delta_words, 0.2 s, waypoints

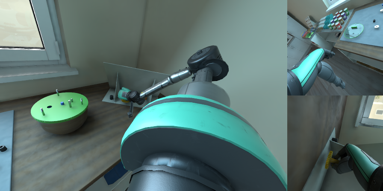R -47 422 622, 16 56 81, -98 -1 20, 0, tips 15 38 123, 17 49 124, 6 45 63, -10 41 57, -22 41 51. L -436 259 -380, 1 100 0, 99 -1 16, 96, tips 15 12 123, 21 -106 124, 4 -106 125, -13 -107 122, -28 -104 102. Base. Head -69 28. Camera 471, 10 53 84, 98 -19 0

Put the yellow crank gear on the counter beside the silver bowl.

R left 6 up 7 near 25 tipaway 0 open 1t502507497i501493497m500500500r501500500l500501499 L right 0 tipaway 0 B501500500 E501500
